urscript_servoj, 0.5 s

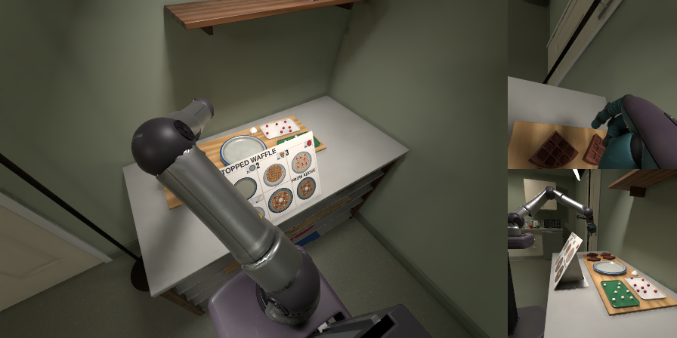R joints -27 50 -48 81 -98 -69 77, 641 99 223, 4 6 -100, 51 86 7, 41, tips 15 8 125, 15 85 125, 7 43 74, -10 40 66, -21 39 59. Torso joints 744. Base. Camera 10 117 806, 56 -32 -76, -49 -87 0
servoj([-0.4678, 0.8710, -0.8295, 1.4072, -1.7032, -1.2039, 1.3454])
rq_move(146)
set_thumb([0.015, 0.008, 0.125])
set_index([0.015, 0.085, 0.125])
set_middle([0.007, 0.043, 0.074])
set_ring([-0.010, 0.040, 0.066])
set_little([-0.021, 0.039, 0.059])
set_torso([0.744])
set_base([0.000, 0.000, 0.0000])

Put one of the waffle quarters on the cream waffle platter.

servoj([-0.3755, 1.1034, -0.6972, 1.2476, -1.6202, -1.2139, 1.1660])
rq_move(147)
set_base([0.000, 0.000, 0.0002])
